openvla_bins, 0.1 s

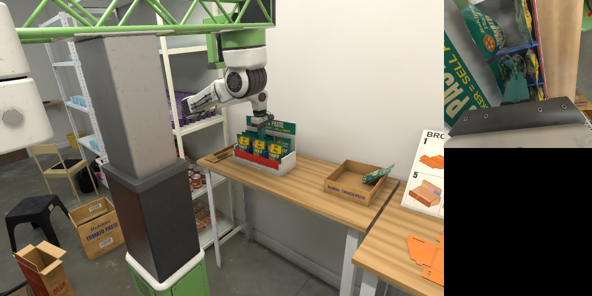R 214 -57 1341, 16 89 43, -76 38 -53, 2. Base. Camera 631, -9 -92 -38

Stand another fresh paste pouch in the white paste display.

128 127 128 128 128 128 14 128 128 128
